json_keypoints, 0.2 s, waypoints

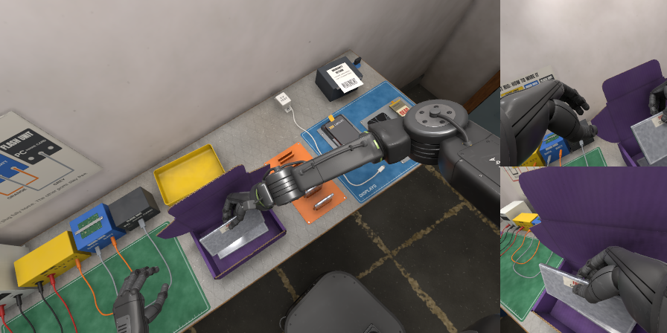R 526 47 155, -20 74 -64, 95 -1 -31, 3, tips 14 31 104, 19 46 106, 4 45 105, -11 42 102, -23 42 91. L 507 226 271, 37 -50 -78, -85 16 -50, 27, tips 13 -20 105, 18 -59 106, 3 -59 105, -10 -60 102, -23 -62 92. Base. Camera 341 44 808, 37 -20 -91, -67 -73 -11
{"right": {"points": [549.3, -41.6, 231.6, 514.9, 47.4, 158.0, 536.5, 47.1, 151.0], "thumb": [13.9, 30.5, 104.2], "index": [19.4, 46.4, 105.5], "middle": [3.9, 45.1, 105.0], "ring": [-10.6, 42.0, 102.3], "little": [-23.1, 42.4, 91.3]}, "left": {"points": [462.3, 285.5, 364.5, 486.9, 229.2, 258.7, 526.8, 221.9, 282.3], "thumb": [12.8, -19.5, 104.7], "index": [17.6, -59.1, 105.6], "middle": [3.4, -59.1, 105.0], "ring": [-10.5, -60.0, 102.2], "little": [-23.4, -61.5, 91.9]}, "base": [0.0, 0.0, 0.000]}

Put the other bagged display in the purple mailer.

{"right": {"points": [549.5, -41.4, 231.1, 516.4, 47.5, 157.0, 535.4, 47.3, 150.9], "thumb": [13.1, 52.2, 94.4], "index": [17.0, 33.3, 99.7], "middle": [4.0, 41.6, 103.2], "ring": [-9.6, 37.1, 99.4]}, "left": {"points": [462.3, 285.4, 364.5, 486.8, 229.3, 258.7, 526.8, 221.9, 282.3], "thumb": [12.4, -19.5, 105.0], "index": [17.6, -59.2, 105.6], "middle": [3.4, -59.5, 105.7], "little": [-23.3, -61.4, 91.9]}, "base": [-0.1, 0.1, 0.000]}
